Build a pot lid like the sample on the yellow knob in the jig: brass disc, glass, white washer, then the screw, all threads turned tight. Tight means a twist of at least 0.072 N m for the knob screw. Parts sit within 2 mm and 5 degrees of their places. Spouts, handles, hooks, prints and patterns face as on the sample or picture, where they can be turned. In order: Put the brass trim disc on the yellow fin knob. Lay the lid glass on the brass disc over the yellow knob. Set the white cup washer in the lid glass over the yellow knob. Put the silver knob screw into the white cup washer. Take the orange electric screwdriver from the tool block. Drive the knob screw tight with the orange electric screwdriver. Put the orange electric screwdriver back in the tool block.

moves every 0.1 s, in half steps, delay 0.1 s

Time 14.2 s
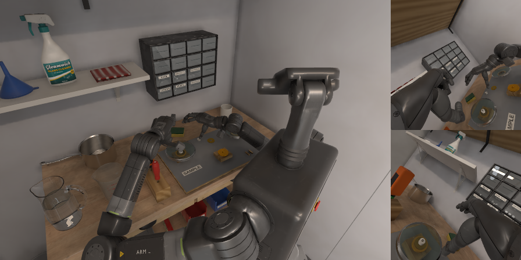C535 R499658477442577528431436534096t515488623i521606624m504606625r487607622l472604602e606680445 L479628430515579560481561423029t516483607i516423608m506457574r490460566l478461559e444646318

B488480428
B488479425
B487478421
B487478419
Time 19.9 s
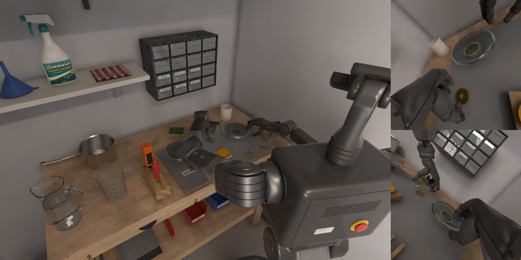C535 R580687509464586537440448561030t515524624i521569625m504569625r488570622l473572609e662674419 L523698511500600500456500410029t516483607i516423608m506457574r490460566l478461559e497647414

L500510500501500502500
L500510500
L500510500
L502510499
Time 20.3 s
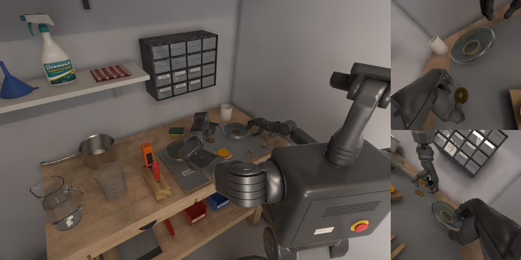C535 R580687509464586537440448561030t515524624i521569625m504569625r488570622l473572609e662674419 L522700512500600500456500410029t516483607i516423608m506457574r490460566l478461559e498647414

L501508497
L501508497
L499508498500498500500
L501510497
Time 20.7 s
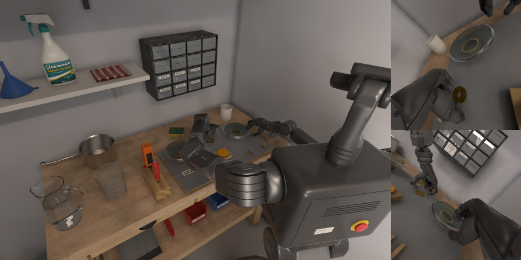C535 R580687509464586537440448561030t515524624i521569625m504569625r488570622l473572609e662674419 L522702512499600500456500410029t516483607i516423608m506457574r490460566l478461559e499648414

L501510497
L501510497
L501508497
L501510497
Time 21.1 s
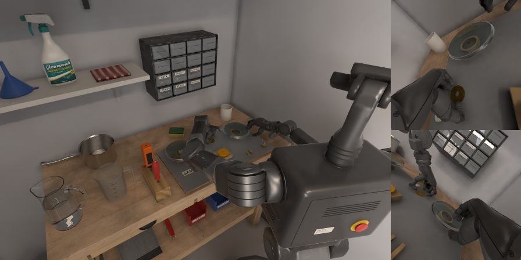C535 R580687509464586537440448561030t515524624i521569625m504569625r488570622l473572609e662674419 L522705512500600500457500410029t516483607i516423608m506457574r490460566l478461559e500649414

L501510497
L501510497
L501498497
hold
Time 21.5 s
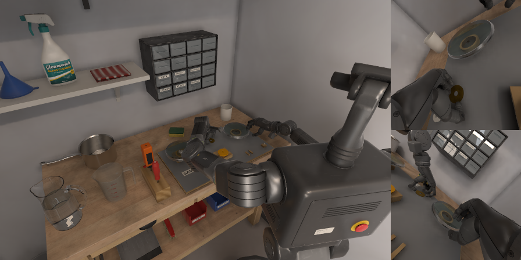C535 R580687509464586537440448561030t515524624i521569625m504569625r488570622l473572609e662674419 L522706512500600500457500410029t516483607i516423607m506457574r490460566l478461559e501649415

hold
hold
hold
hold
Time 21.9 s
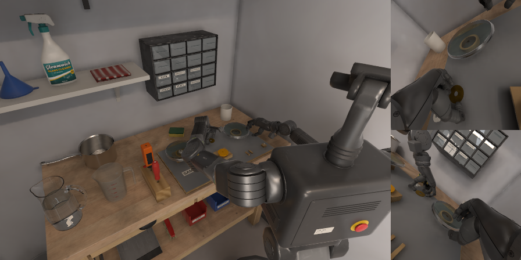C535 R580687509464586537440448561030t515524624i521569625m504569625r488570622l473572609e661674419 L522706512499600500457500410029t516483607i516423607m506457574r490460566l478461559e501649414

L499498498t501494499i501505500
hold
Li501505500
Lt500501500i500501500
Lt499500500i500502499m500500498r500500498l501500499
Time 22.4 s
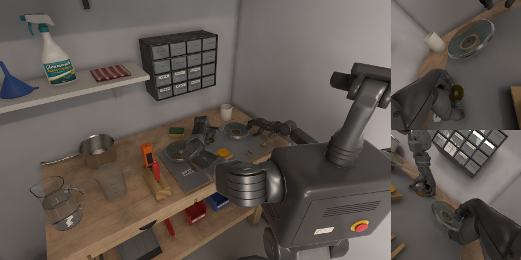C535 R580687509464586537440448561030t515524624i521569625m504569625r488570622l473572609e662674419 L522706512500600500457500410023t517479606i517426608m506457574r490460566l478461559e501649415

Lm500500497r500500497l501499498
Lt500499500i500502500m500500497r500500497l501500497
Lt501498500i501503500m500500497r500500497l500500498
Lm500500497r500499498l500499498
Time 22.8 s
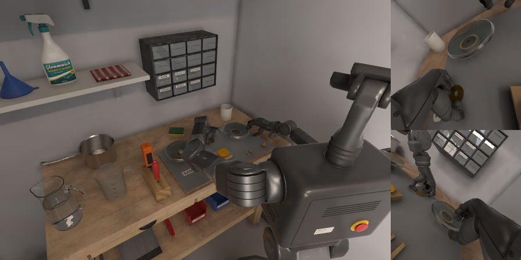C535 R580687509464586537440448561030t515524624i521569625m504569625r488570622l473572609e662674419 L522707512500600500457500410023t516480607i517427607m506457571r490460563l479461557e501649414

Lt500497499i500503499r500499498
hold
L501496497
L501486497
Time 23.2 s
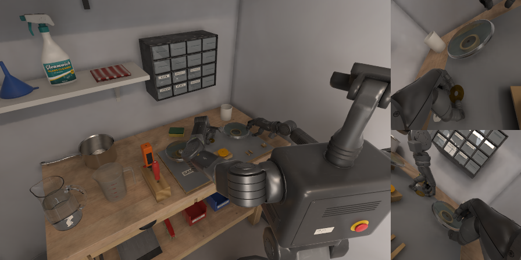C535 R580687509464586537440448561030t515524624i521569625m504569625r488570622l473572609e662674419 L522706512500600500457500410023t517480607i517427607m506457569r490459561l479460555e501649414

L502474495
L501466493
L502462490
L506448484500502500500
